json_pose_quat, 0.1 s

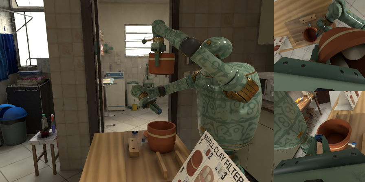R 419 -39 210, -56 67 -49, 82 55 -18, 17. L 420 -60 494, 3 3 -100, -48 -87 -4, 10. Base. Camera 635 1065 540, -8 -98 -18, -100 8 -2
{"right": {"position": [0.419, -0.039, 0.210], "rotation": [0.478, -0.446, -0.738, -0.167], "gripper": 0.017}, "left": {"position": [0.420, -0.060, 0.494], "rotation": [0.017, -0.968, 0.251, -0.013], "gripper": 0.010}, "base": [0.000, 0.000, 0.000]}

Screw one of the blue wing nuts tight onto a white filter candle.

{"right": {"position": [0.383, -0.016, 0.244], "rotation": [0.596, -0.375, -0.672, -0.228], "gripper": 0.000}, "left": {"position": [0.418, -0.060, 0.499], "rotation": [0.001, -0.968, 0.250, -0.009], "gripper": 0.000}}
